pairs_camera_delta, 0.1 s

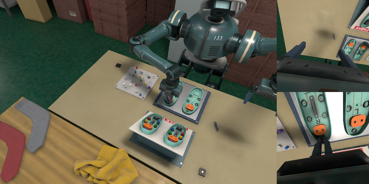R 168 39 1051, 1 63 78, 87 38 -31, 10. L 492 59 756, 1 63 78, -86 -40 33, 110. Base. Camera 897, -1 -63 -77

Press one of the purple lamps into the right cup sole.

R: position x=-1 y=+1 z=+1 rotation rx=+0.1 ry=+0.1 rz=-0.1 grip=-10 | L: position x=+0 y=+0 z=+0 | base forward=+0 left=+0 turn_left=+0.0
